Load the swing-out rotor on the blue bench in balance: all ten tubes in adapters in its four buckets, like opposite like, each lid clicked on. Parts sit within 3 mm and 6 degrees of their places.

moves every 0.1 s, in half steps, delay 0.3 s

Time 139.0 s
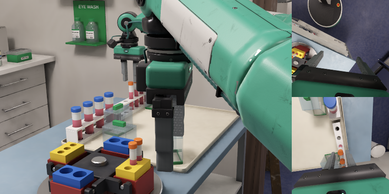C516 R482590617500600500412500547034e574533602 L509556382500600500481500402110e540526299

hold
hold
R502496500500500500466
hold
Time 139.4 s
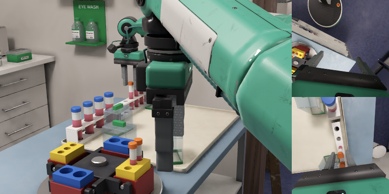C516 R482593617500600500412500547034e574534602 L509556382500600500481500402110e540526299

hold
hold
R503498497
hold
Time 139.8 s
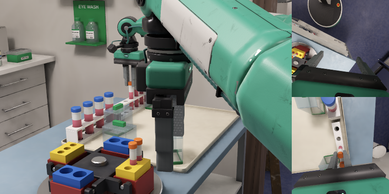C516 R482593617500600500412500547018e574534602 L509556382500600500481500402110e540526299

hold
R502498500
hold
R502494500
R502468500
R501436498
R501408498
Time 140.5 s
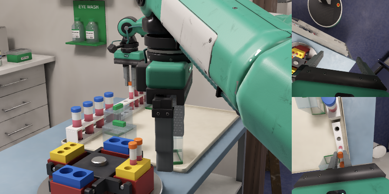C516 R482593617500600500412500547018e574534602 L509556382500600500481500402110e540526299

R503394495e490460494
R503390485e490456492
R501394471
R503416444
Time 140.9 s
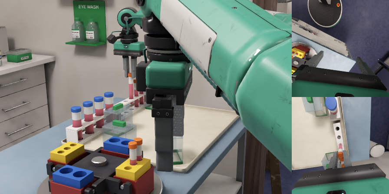C516 R482576617500600500412499547018e574528602 L509556382500600500481500402110e541526299

R505436417
R506460398
R507474391
R506486389
